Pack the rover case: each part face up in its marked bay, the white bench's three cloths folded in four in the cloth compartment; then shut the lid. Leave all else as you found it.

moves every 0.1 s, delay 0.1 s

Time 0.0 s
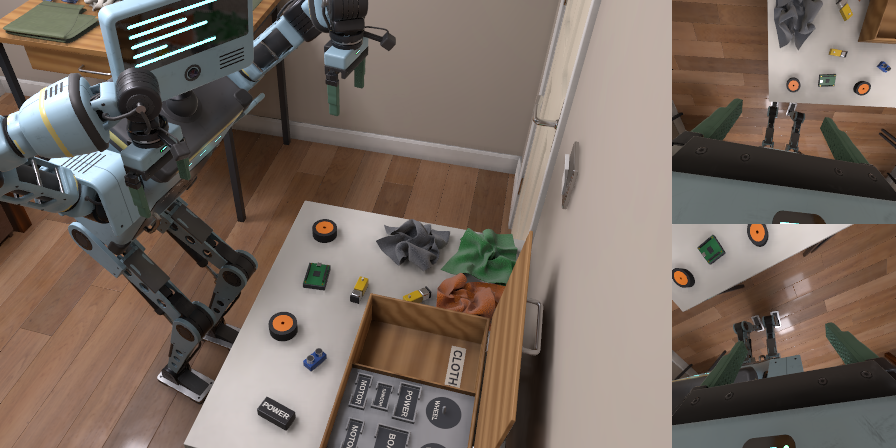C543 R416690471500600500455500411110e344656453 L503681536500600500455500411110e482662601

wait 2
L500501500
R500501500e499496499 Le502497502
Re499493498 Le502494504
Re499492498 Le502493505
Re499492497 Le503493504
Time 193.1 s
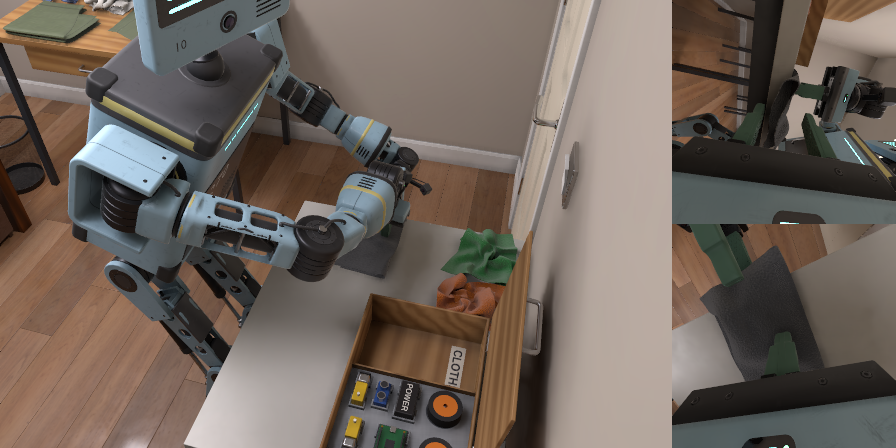C543 R527772528506598520589503455000e486706450 L527774548471500404500400500046e479737620

L500500498
L500500498
L500500498
hold
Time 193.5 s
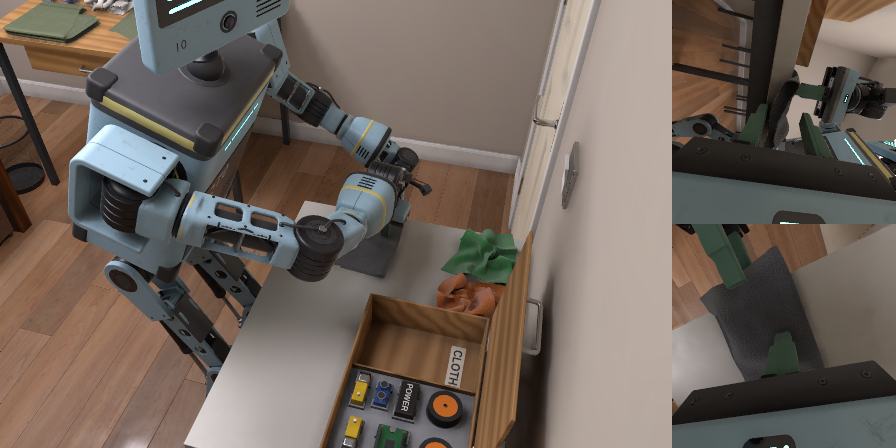C543 R527772528506598520589503455000e486706450 L527774547471500404500400500046e479737620

L499501498
hold
L500500498
hold
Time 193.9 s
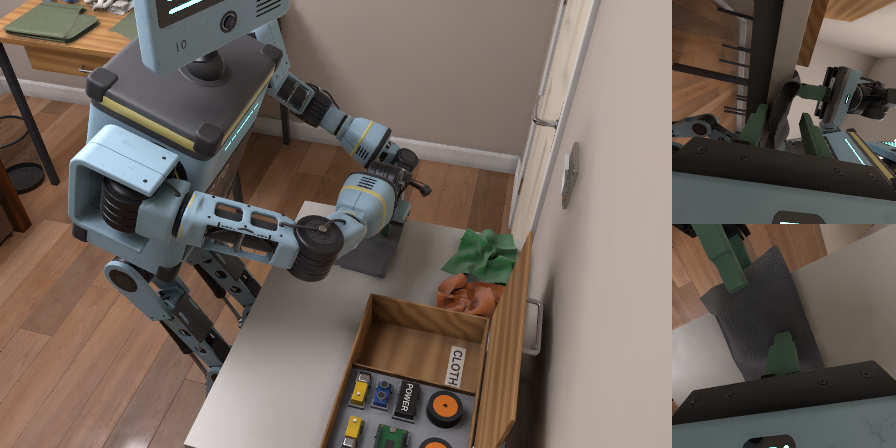C543 R527772528506598520589503455000e486706450 L527774547471500404500400500046e478737620

L500500500
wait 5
L500500500500500500492
hold
L501499500500500500482
hold
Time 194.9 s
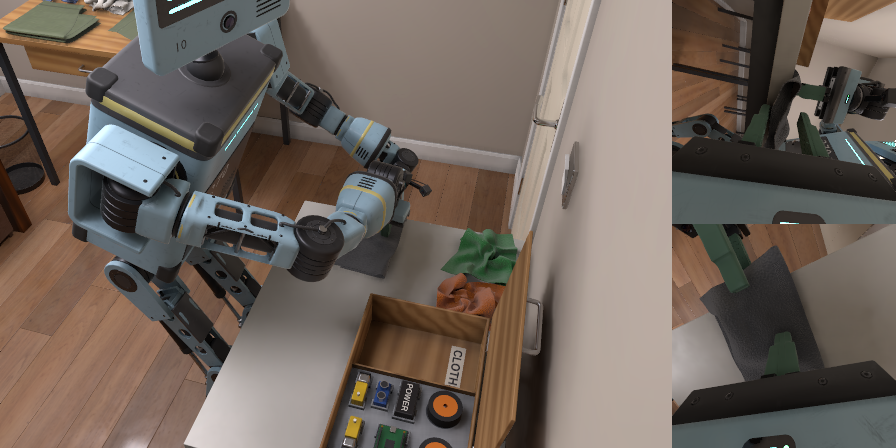C543 R527772528506598520589503455000e486706450 L526774547471500404500400500031e478737620

L500499501
L500499501500500500490
hold
L500499500500500500496
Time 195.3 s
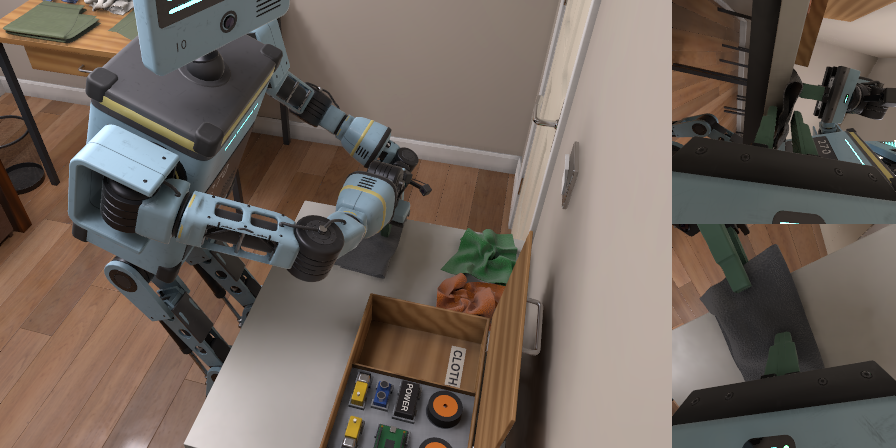C543 R527772528506598520589503455000e486706450 L527774547471500404500400500018e478737620

hold
hold
hold
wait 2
L500500499500500500493
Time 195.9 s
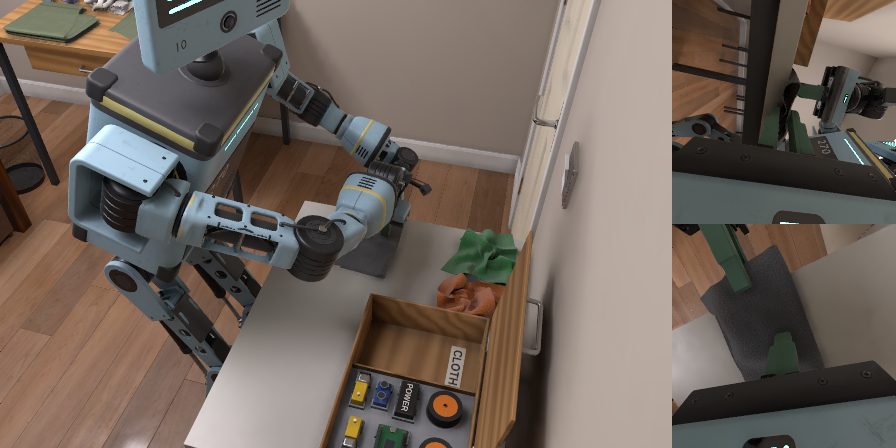C543 R527772528506598520589503455000e486706450 L527773547471500404500400500014e478737620

L500500499500500500493
L500500500500500500495
hold
hold
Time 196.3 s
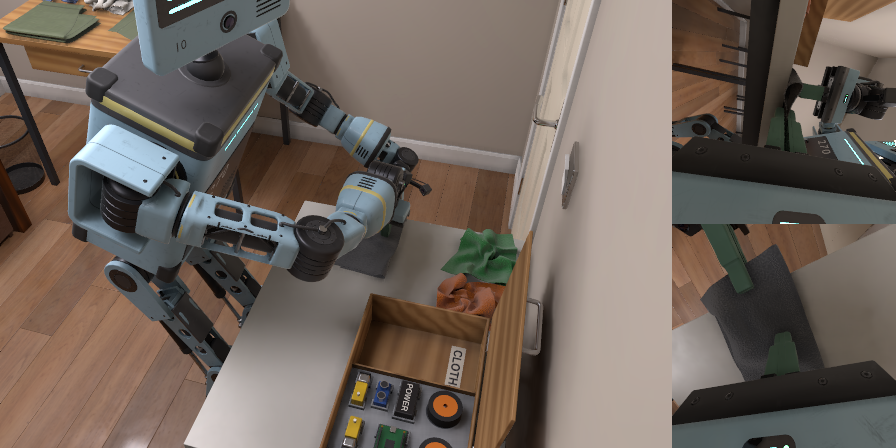C543 R527772528506598520589503455000e486706450 L526773547471500404500400500003e478737620

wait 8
R499499498
R499495497
R497487494
R493480489500500500520
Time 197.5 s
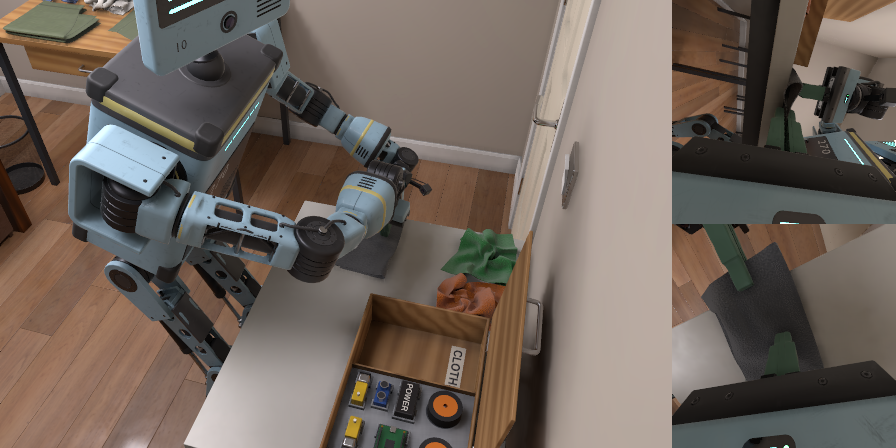C543 R526769526506598520589503455000e486705448 L527773547471500404500400500003e478737620

R486477481
R480476474
R477477469
R474478466500501500528e492488458
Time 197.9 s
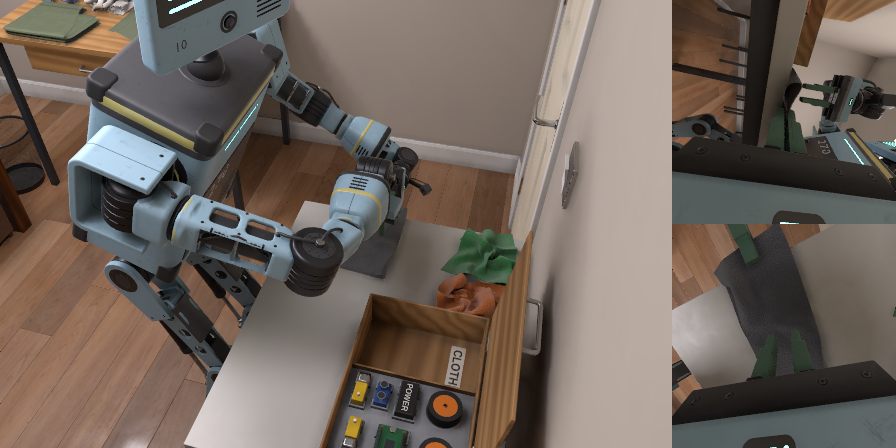C543 R518759516507598520589503455020e485701433 L527773547471500404500400500003e478737620

R472483463e489489456
R472487462501502500500e485493456
R472491461501504500500e480496456
R473493459501505500500
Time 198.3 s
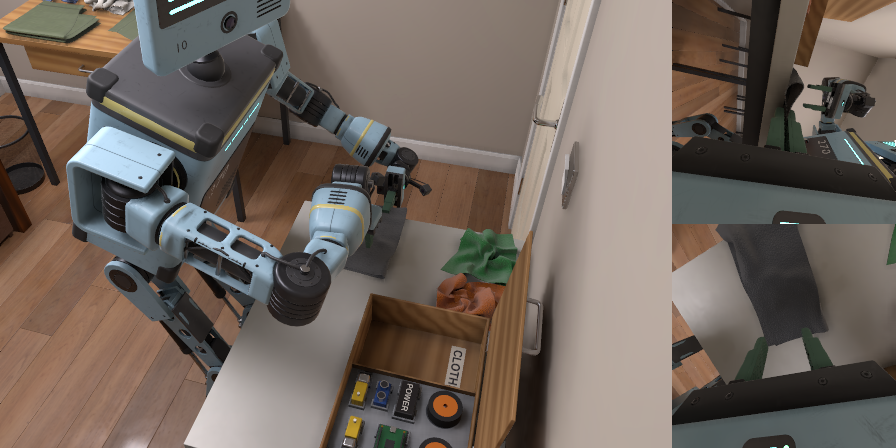C543 R506752499509597521588502452048e478697414 L527773547471500404500400500003e478737621

R472495459500505500500
R472495459500504499500
R472494459501504499500
R472495460501505499500
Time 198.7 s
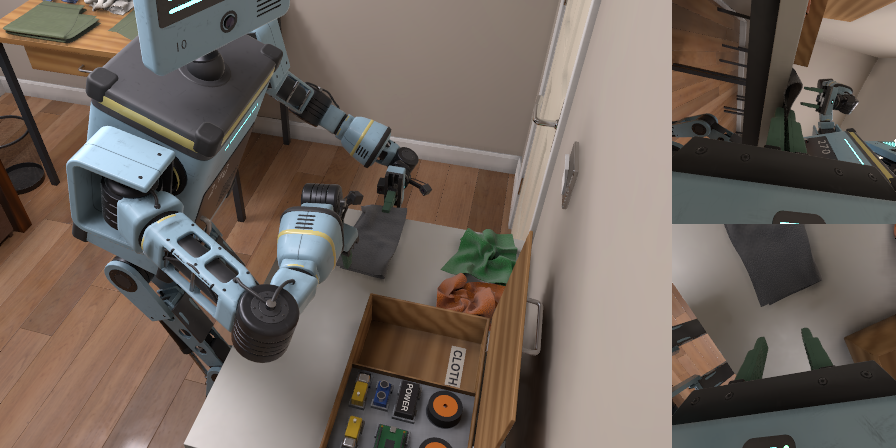C543 R493750481512597521584501446048e464696395 L527773547471500404500400500003e478737620

R474495462500504499500e462491465
R476495465500504500500e462489470
R482496474500503500500
R489498484
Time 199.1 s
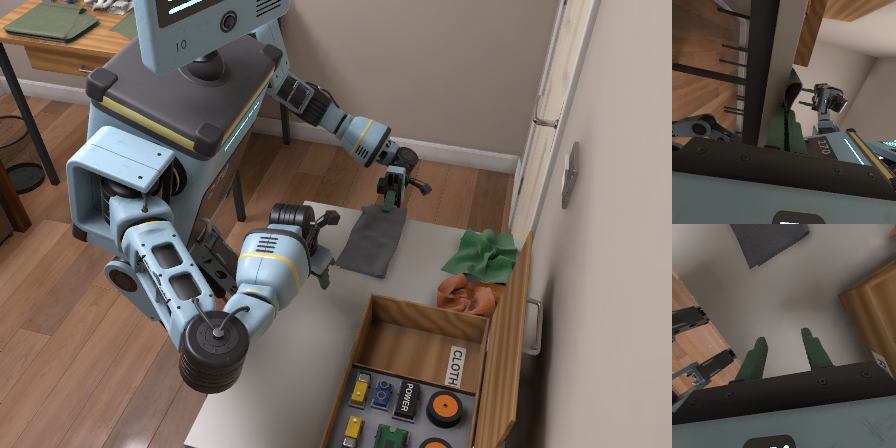C543 R483748466515597521581500441048e448692382 L527773547471500404500400500003e478737620

R495500492500501500500
R498500497
hold
hold
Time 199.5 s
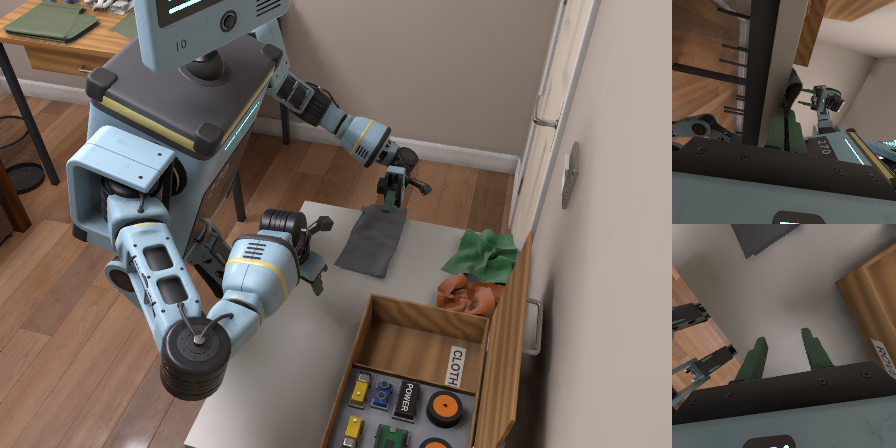C543 R481748464515597521580500440048e445692381 L527773547471500404500400500003e478737620

L500498500502500499500
L500496500505500499500
L500493499509500498500
L500491499512500496500
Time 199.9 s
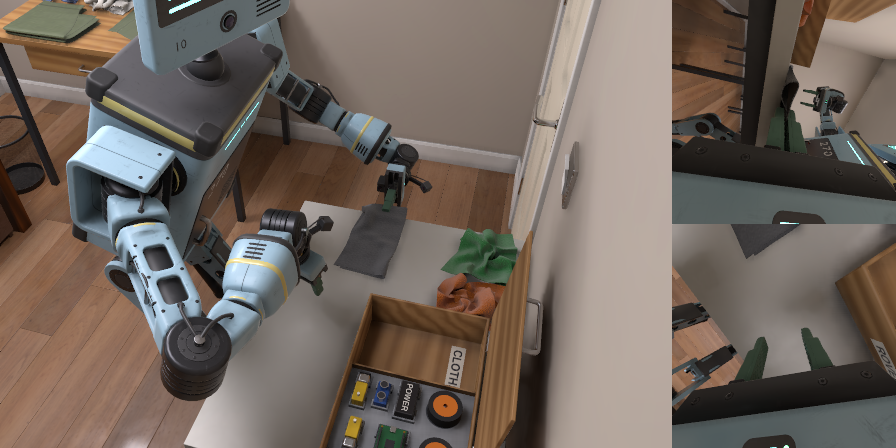C543 R481748464515597521580500440048e445692381 L527772546471508405498400493003e478734624

L500490498514500496500
L499491497515499496500
L499491496516499495500
L498491496516500495500
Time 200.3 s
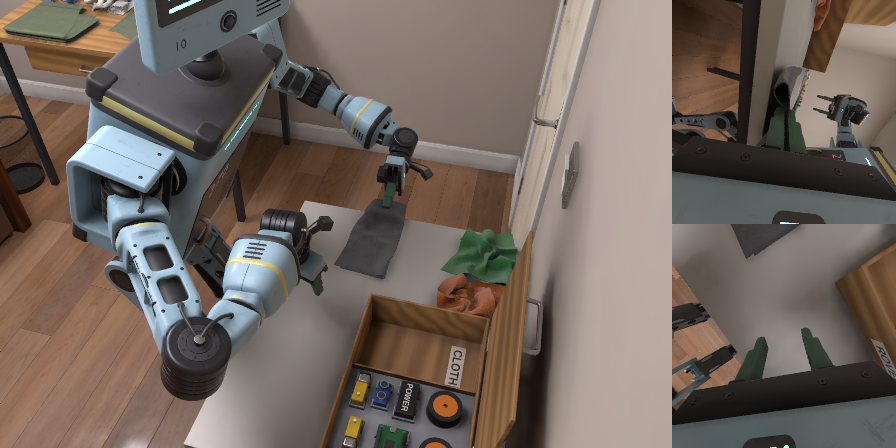C543 R481748464515597521580500440048e445692381 L526768545473531409491405470003e478725632

L498491495516501496500
L498491494516500496500
L498491494515500496500
L498491494515500496500
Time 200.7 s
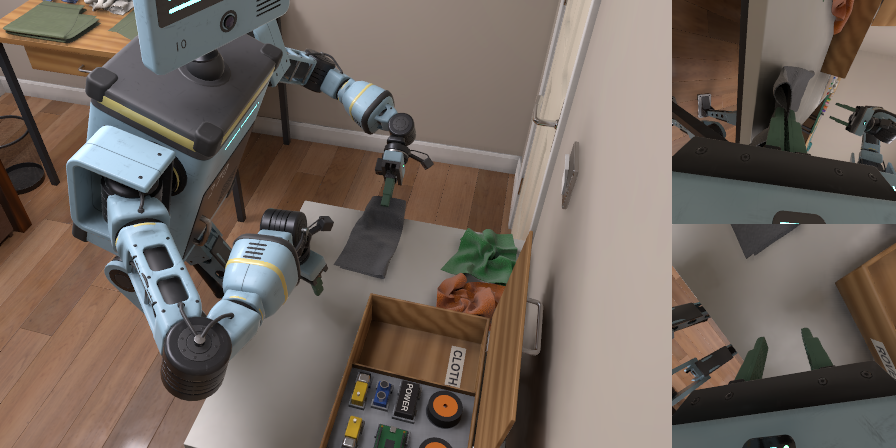C543 R481748464515597521580500440048e445692381 L525764543476554419485416448003e482717636

L498491493516500495500
L497490492516500495500
L497490492516500496500
L497490492516500496500
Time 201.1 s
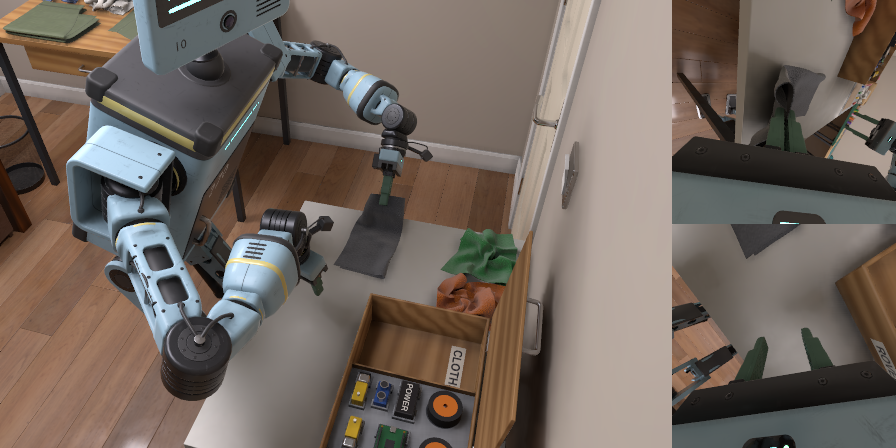C543 R481748464515597521580500440048e445692381 L524759539480573435479432430003e488712636

L498491492515500496500
L498491492515500496500
L497491491516500496500
L497492490516500495500
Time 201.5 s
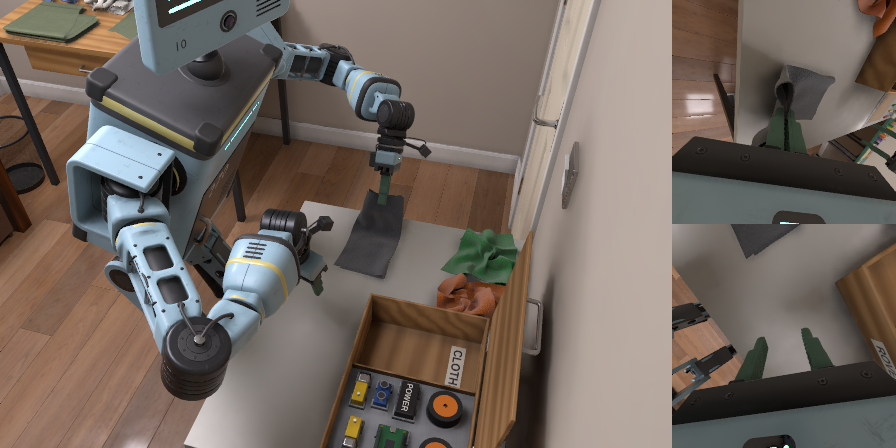C543 R481748464515597521580500440048e445692381 L523755536486588454475452416003e496712629

L497494490516500495500
L496494490516500496500
L496495489516500496500e524500470
L497495489516500496500
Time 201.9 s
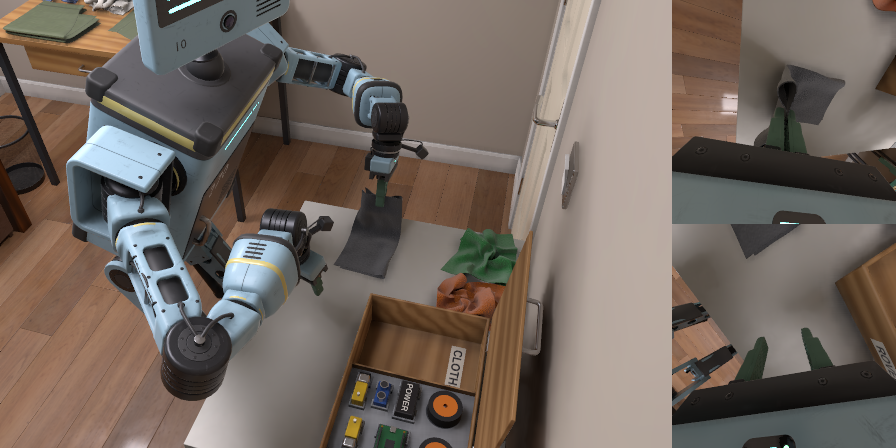C543 R481748464515597521580500440048e445692381 L522753531493597477472476407003e506713617

L497494489515500496500
L496495488515500496500e522495464
L495498486516500495500e524489462
L495500484516500495500e523486459
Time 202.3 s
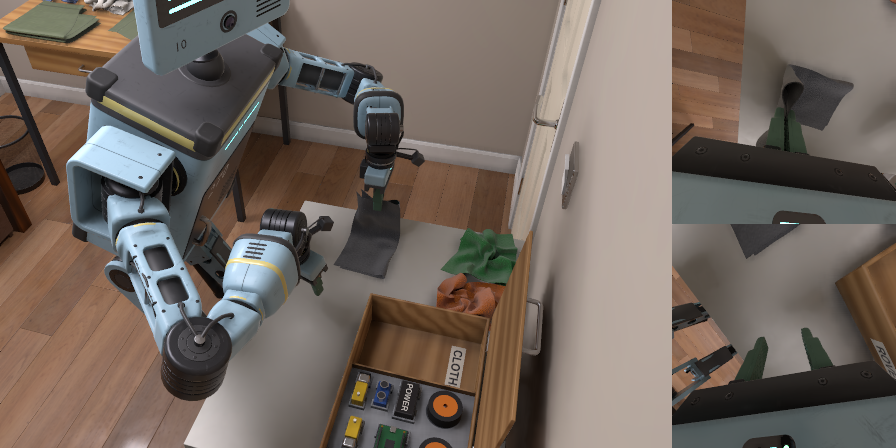C543 R481748464515597521580500440048e445692381 L520751526500600500472500404003e515711601

L495501482516500496500e519486456
L494503481515500496500e516486454
L494506481514500496500e512486456
L494509481513500496500e509487458
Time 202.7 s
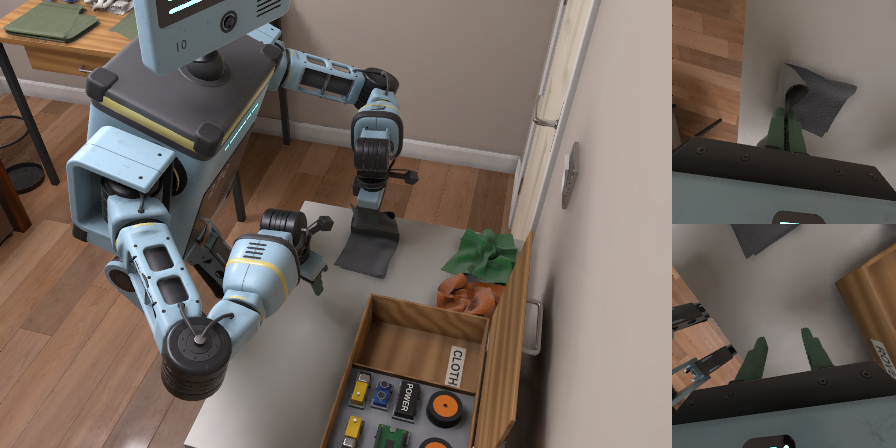C543 R481748464515597521580500440048e445692381 L518753518507597523472524407003e522705581

L494510481511500497500e505488460
L494514482509500498500e502491463
L495515483508500498500e500491466
L495517484507500498500e499493467
